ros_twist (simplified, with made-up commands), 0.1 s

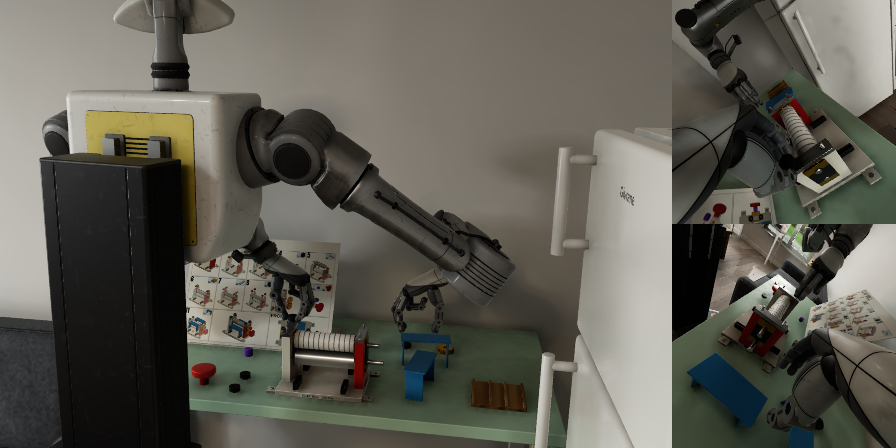R 524 -340 133, 0 0 -100, -17 98 0, 59, tips 13 14 134, 25 90 135, 6 88 135, -11 44 71. L 424 -56 154, 1 -4 -100, -20 98 -4, 17, tips 16 -33 134, 26 -67 135, 7 -67 135, -11 -47 60. Base. Camera -945 -721 707, 91 37 -21, 38 -93 1

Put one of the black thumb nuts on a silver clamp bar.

right_twist: {linear: {x: 0.000, y: 0.000, z: 0.000}, angular: {x: 0.00, y: 0.00, z: 0.00}}
right_gripper: {position: 0.043}
right_thumb: {thumb_x: 0.000, thumb_y: 0.000, thumb_z: 0.000}
right_index: {index_x: 0.000, index_y: -0.012, index_z: 0.000}
right_middle: {middle_x: 0.000, middle_y: 0.000, middle_z: 0.000}
right_ring: {ring_x: 0.000, ring_y: 0.000, ring_z: 0.000}
left_twist: {linear: {x: -0.002, y: 0.004, z: -0.006}, angular: {x: 0.00, y: 0.00, z: 0.00}}
left_gripper: {position: 0.003}
left_thumb: {thumb_x: 0.000, thumb_y: 0.000, thumb_z: 0.000}
left_index: {index_x: 0.000, index_y: 0.000, index_z: 0.000}
left_middle: {middle_x: 0.000, middle_y: 0.000, middle_z: 0.000}
left_ring: {ring_x: 0.000, ring_y: 0.000, ring_z: 0.000}
cmd_vel: {linear: {x: 0.000, y: 0.000}, angular: {z: 0.00}}
